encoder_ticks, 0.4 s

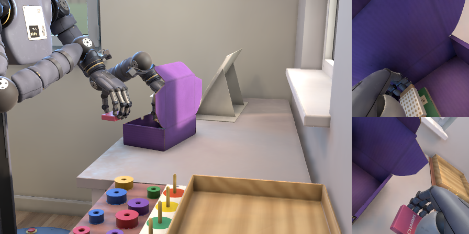R joints 36 37 -54 128 16 -103 73, 459 -152 130, 0 0 -100, 97 -24 0, 46, tips 15 15 124, 21 77 125, 4 76 126, -13 76 121, -27 72 109. L joints 28 13 -36 98 12 -78 23, 564 65 67, 0 0 -100, -97 26 0, 76, tips 15 -3 125, 21 -95 126, 4 -94 125, -13 -90 122, -27 -91 109. Torso joints 721. Base. Camera 922 -1394 436, -21 95 -24, 98 22 0
2453,2469,1436,3501,2234,873,2873,46,15,15,124,21,77,125,4,76,126,-13,76,121,-27,72,109,2364,2194,1641,3159,2190,1157,2315,76,15,-3,125,21,-95,126,4,-94,125,-13,-90,122,-27,-91,109,721,0,0,2048

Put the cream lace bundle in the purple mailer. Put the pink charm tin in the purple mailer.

2453,2468,1436,3501,2234,872,2873,31,16,30,122,21,68,124,4,71,124,-13,75,121,-27,72,109,2341,2193,1633,3123,2175,1215,2315,61,14,-14,125,21,-90,127,4,-87,125,-13,-89,122,-27,-93,109,721,0,0,2048
